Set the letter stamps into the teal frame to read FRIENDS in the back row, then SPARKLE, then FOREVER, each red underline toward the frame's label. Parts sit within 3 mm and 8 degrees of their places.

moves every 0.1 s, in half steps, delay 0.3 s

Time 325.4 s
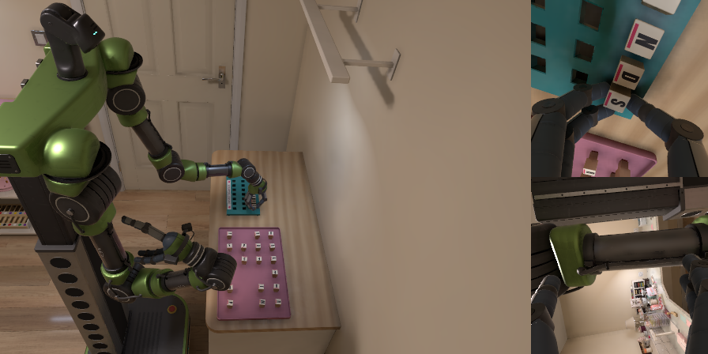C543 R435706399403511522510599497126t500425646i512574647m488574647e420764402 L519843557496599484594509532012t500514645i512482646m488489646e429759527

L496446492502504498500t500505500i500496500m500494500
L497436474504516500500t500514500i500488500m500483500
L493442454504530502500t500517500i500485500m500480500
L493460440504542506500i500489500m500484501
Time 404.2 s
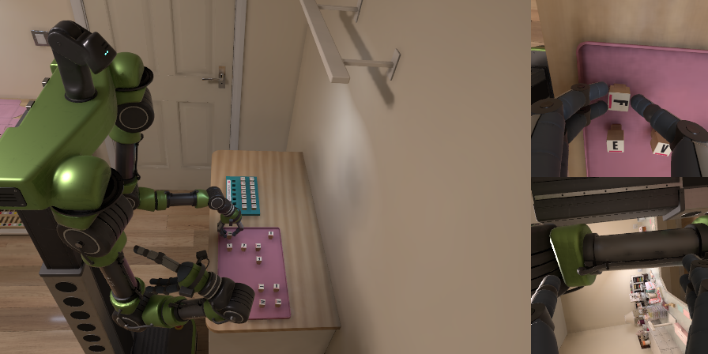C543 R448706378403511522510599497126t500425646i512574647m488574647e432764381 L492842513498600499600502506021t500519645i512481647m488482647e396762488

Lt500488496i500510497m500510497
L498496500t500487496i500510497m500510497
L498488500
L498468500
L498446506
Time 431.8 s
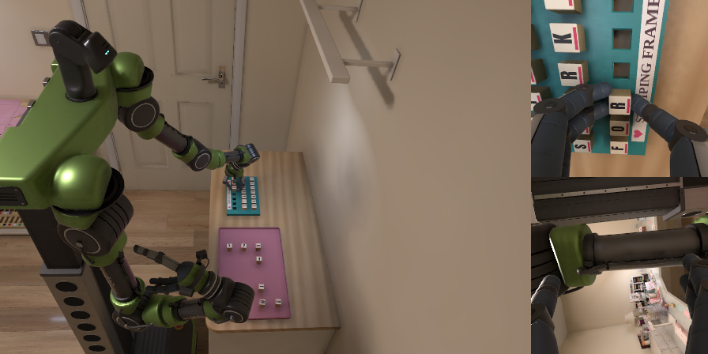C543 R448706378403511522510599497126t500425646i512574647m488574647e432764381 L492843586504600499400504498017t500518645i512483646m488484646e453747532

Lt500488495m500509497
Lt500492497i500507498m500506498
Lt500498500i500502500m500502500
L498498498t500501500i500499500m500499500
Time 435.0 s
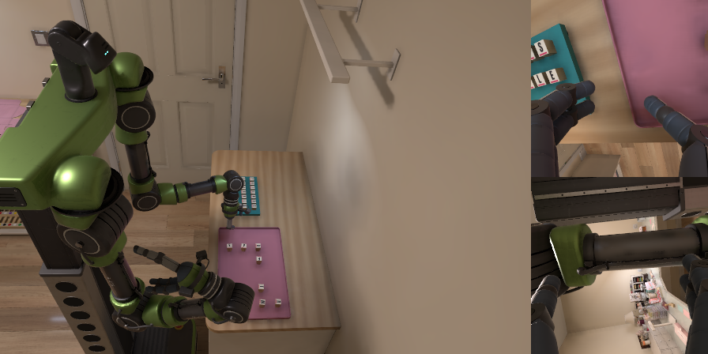C543 R448706378403511522510599497126t500425646i512574647m488574647e432764381 L497831523517595525476529407052t500535645i512466647m488466646e413764493

L485504413471458512500
L485510419473462512500
L488522433477470511500
L491528452482478509500
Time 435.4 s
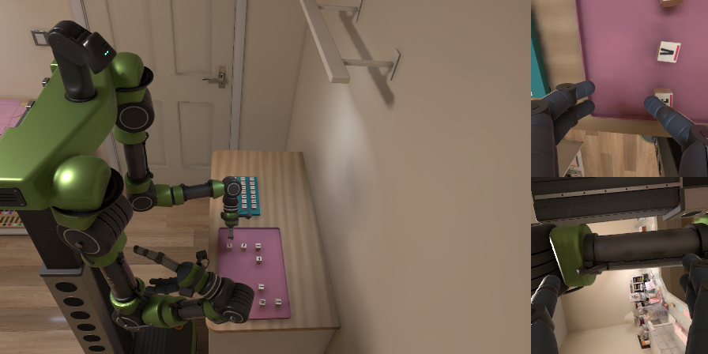C543 R448706378403511522510599497126t500425646i512574647m488574647e432764381 L495831509508599515499515401052t500535645i512466647m488466646e410764492

L494524472
L497514488494494502500
hold
hold
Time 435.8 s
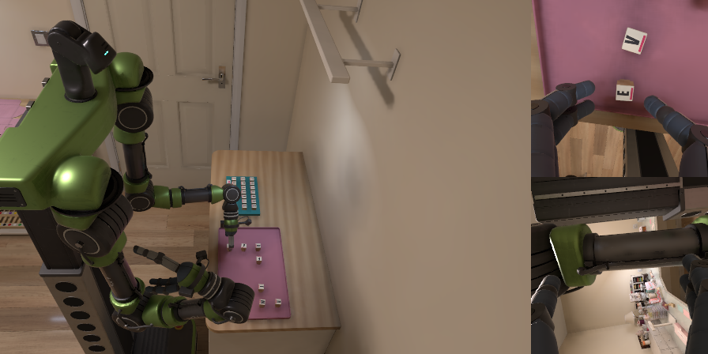C543 R448706378403511522510599497126t500425646i512574647m488574647e432764381 L493835498500600503515503401052t500535645i512466647m488466646e408764492

hold
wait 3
L496500502
hold
hold
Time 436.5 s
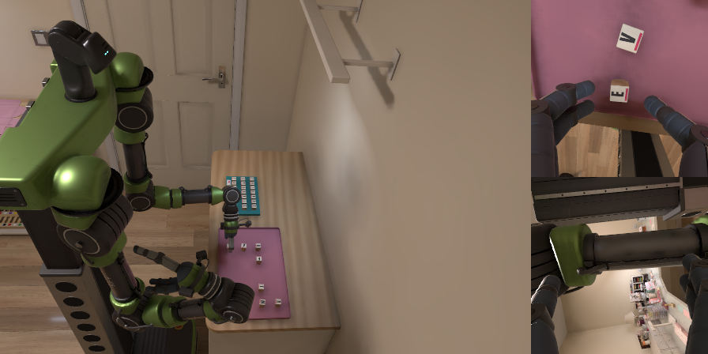C543 R448706378403511522510599497126t500425646i512574647m488574647e432764381 L493836497499600501516501401052t500535645i512466647m488466646e409764492

hold
L498500500i500501499m500501500
L498512498t500491500i500510499m500509500
L500524498t500488500i500512500m500512500
L500530498t500488500i500511500m500512500
L498528500t500488500i500511500m500512500
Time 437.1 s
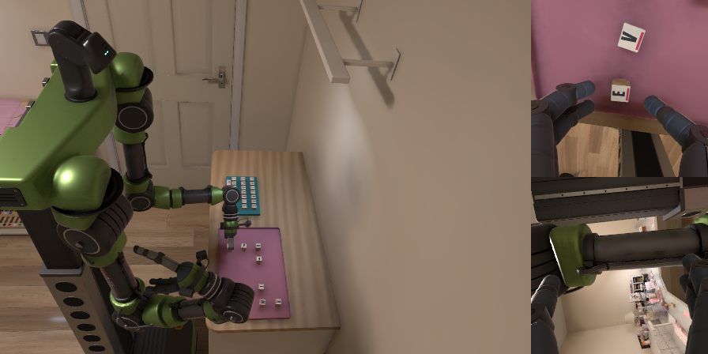C543 R448706378403511522510599497126t500425646i512574647m488574647e432764381 L493836497499600501516501401052t500535645i512467646m488466646e408764492

L498522500t500495500i500504500m500504500
Lt500497499i500503499m500503499
L498506500t500498500i500502500m500503500
Lt500496500i500504500m500504500
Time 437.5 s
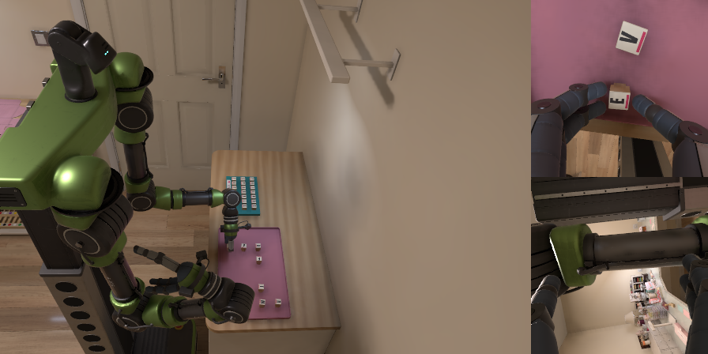C543 R448706378403511522510599497126t500425646i512574647m488574647e432764381 L493841497499600501516501401024t500521645i512480646m488480646e409764492

Lt500497501
Lt500500501i500499500m500501500
L498496500t500495498i500503499m500504499
L498488500t500490495i500507497m500507497
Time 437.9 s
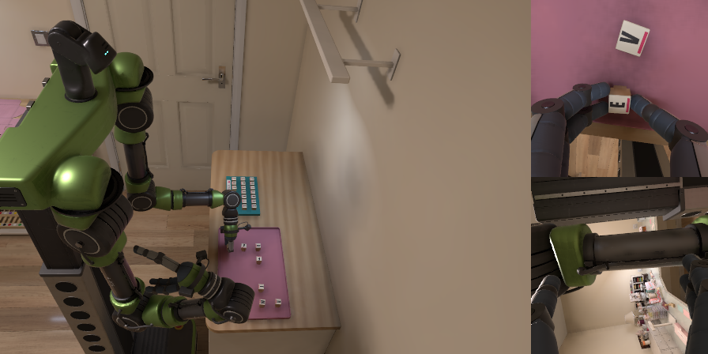C543 R448706378403511522510599497126t500425646i512574647m488574647e432764381 L493842497499600501516501401019t500519645i512482646m488482647e410764492

L498468500t500487495i500509497m500509497
L498446504502502498500t500489496i500509497
L505430526510512493500t500489496i500510497m500510497
L513428549518522491500
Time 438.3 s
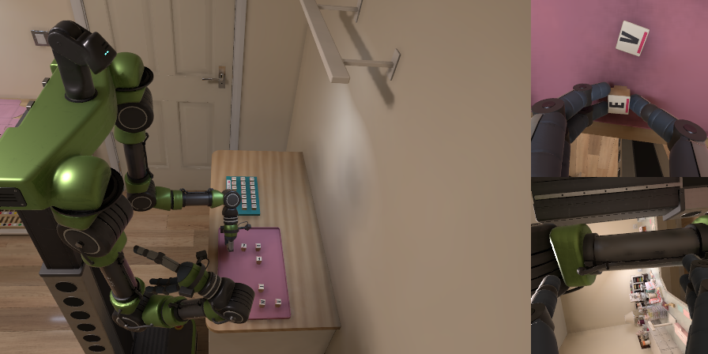C543 R448706378403511522510599497126t500425646i512574647m488574647e432764381 L493841497499600501516501401017t500517645i512482646m488483646e410764492

L520446569521532489500
L525470579525536489500
L525488583525540489500
L523496585525542491500
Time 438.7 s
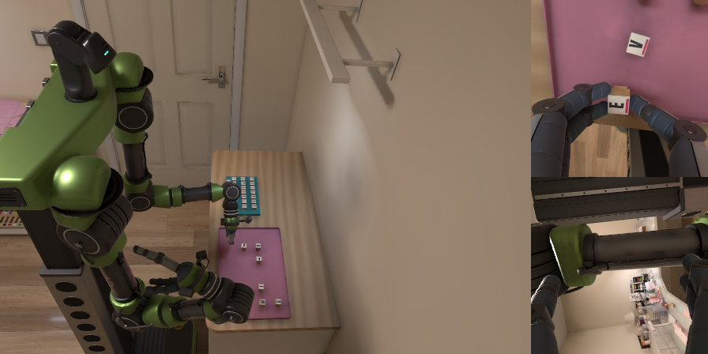C543 R448706378403511522510599497126t500425646i512574647m488574647e432764381 L494831502503600507509507401017t500517645i512482646m488483646e408764492

L519498585524544493500
L517498585524544495500
L515500583522546497500
L513498583520546499500
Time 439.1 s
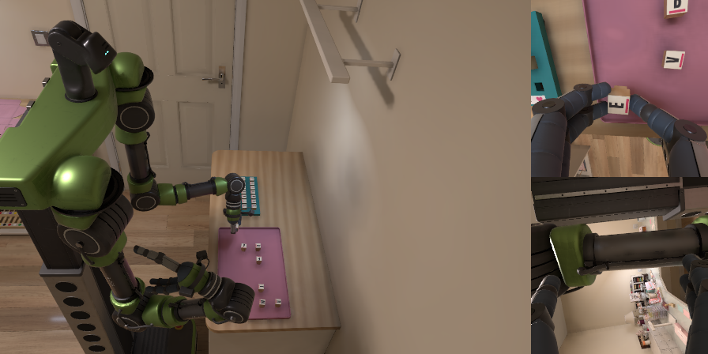C543 R448706378403511522510599497126t500425646i512574647m488574647e432764381 L499829515512597518488520403017t500517645i512483646m488483646e412764493

L511498584518546501500
L509498582516546503500
L505500580514548505500
L503498580512548507500
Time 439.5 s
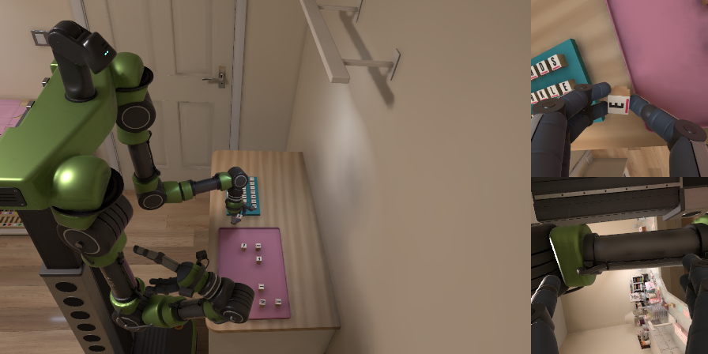C543 R448706378403511522510599497126t500425646i512574647m488574647e432764381 L501829529520595525464531412017t500517645i512483646m488483646e417764495

L499498578509548510500
L499498578507548512500
L494498576505548514500
L490498575503548516500
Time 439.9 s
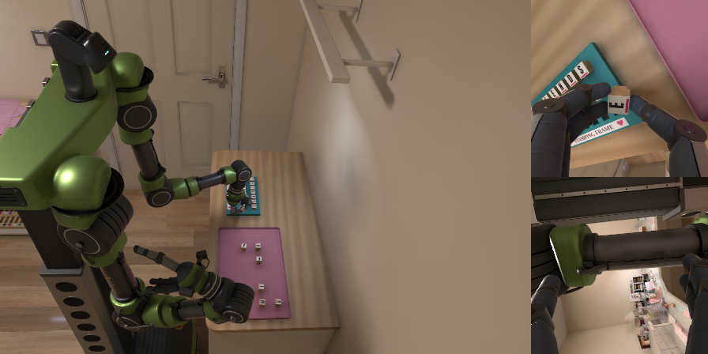C543 R448706378403511522510599497126t500425646i512574647m488574647e432764381 L503829542525593527442536427017t500517645i512483646m488483646e423764498

L486498575501548516500
L484498573499546518500
L480498571495546520500
L476498570493544522500
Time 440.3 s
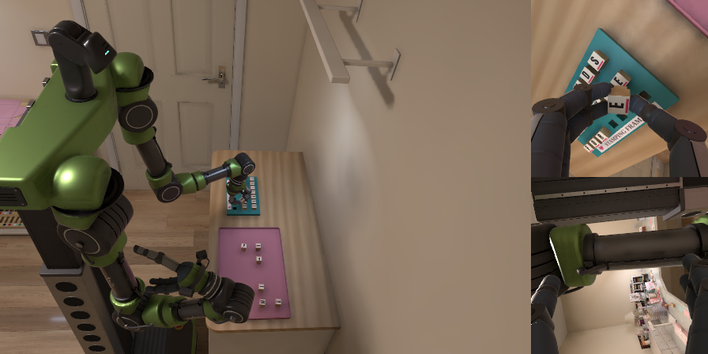C543 R448706378403511522510599497126t500425646i512574647m488574647e432764381 L502829555524594522422533446017t500517645i512483646m488483646e430762503

L474496570489542523500
L472500566487542523500
L468512566485540525500
L467526560485538523500
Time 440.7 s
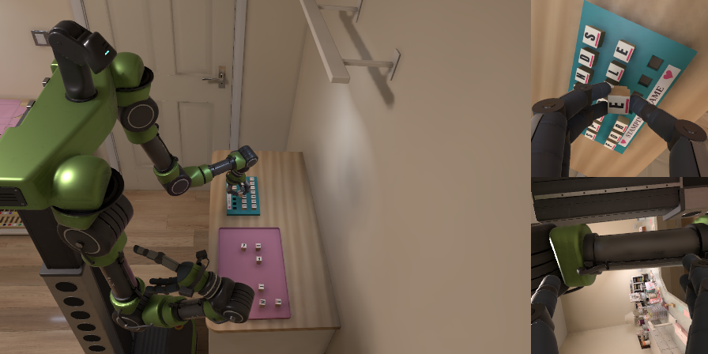C543 R448706378403511522510599497126t500425646i512574647m488574647e432764382 L499829566518597514408522467017t500517645i512483646m488483646e436760510

L472542544489526519500
L481548525493516510500
L490538509
hold
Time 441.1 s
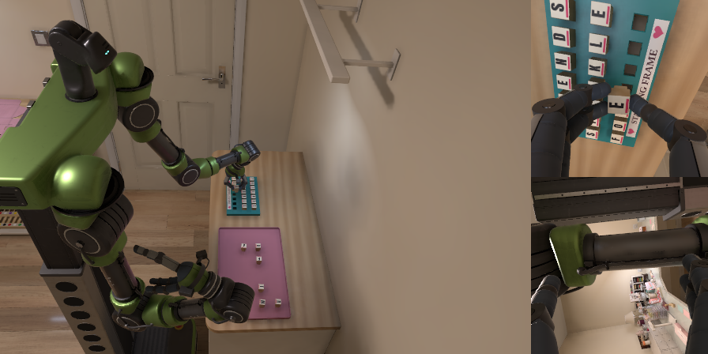C543 R448706378403511522510599497126t500425646i512574647m488574647e432764382 L494832576507600503401508487017t500517645i512483646m488483646e444756520

hold
hold
hold
hold
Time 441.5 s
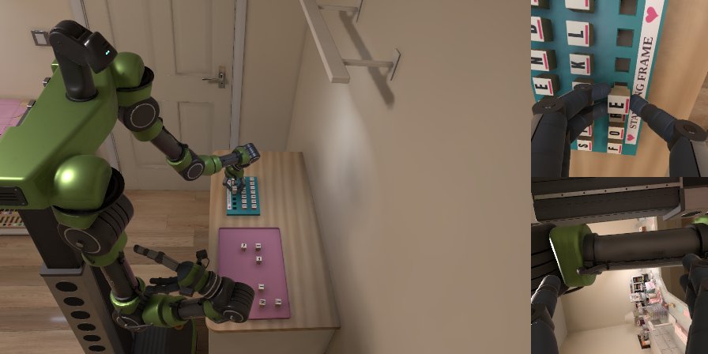C543 R448706378403511522510599497126t500425646i512574647m488574647e432764381 L493837578504600500400504492017t500517645i512483646m488483646e448753524

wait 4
L498500498502502498500
L498502496502508496500
L498506496504510494500
L498510498t500490497m500511496
L498512498
